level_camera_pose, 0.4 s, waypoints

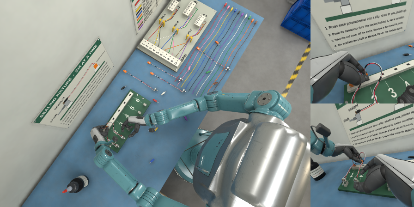R -157 1070 57, -53 51 -68, -79 -2 61, 18, tips 15 24 124, 15 70 125, 6 44 74. L -277 1074 85, 22 87 45, 87 3 -49, 0, tips 15 -36 124, 16 -53 126, 7 -45 62. Base. Camera 1139, 0 98 20, 100 0 0
R461768264447551432421498561018t500500500i500500500m500500500 L431768271522587545587503451000t500500500i500500500m500500500 B500500500

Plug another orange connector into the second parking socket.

R461767264447551432420498561018t499500501 L431770271521587545587504452000t502484495i502516494
